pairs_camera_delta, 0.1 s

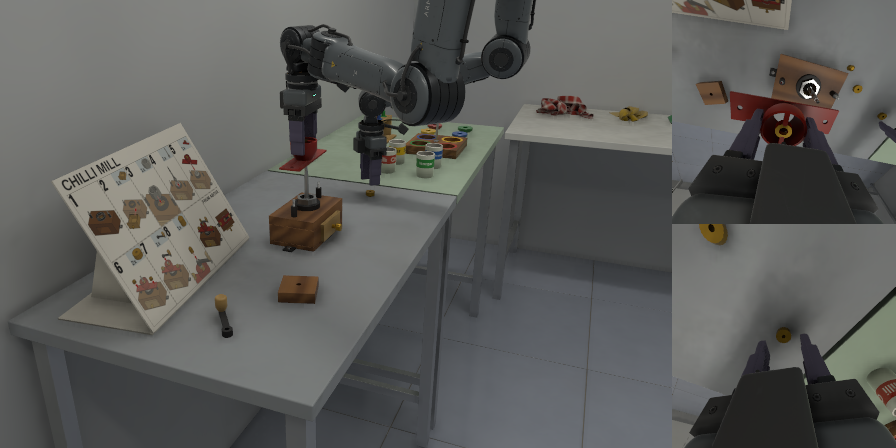R 94 -127 1680, 0 92 39, -38 -36 85, 46. L -69 -168 1311, 0 92 38, 33 -36 87, 58. Base. Camera 581, 0 -92 -38

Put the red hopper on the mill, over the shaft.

R: position x=+0 y=+0 z=+0 rotation rx=-0.1 ry=+0.0 rz=+0.0 | L: position x=+1 y=-21 z=+43 rotation rx=-0.1 ry=+2.8 rz=+1.2 grip=-10 | base forward=+0 left=+0 turn_left=+0.0
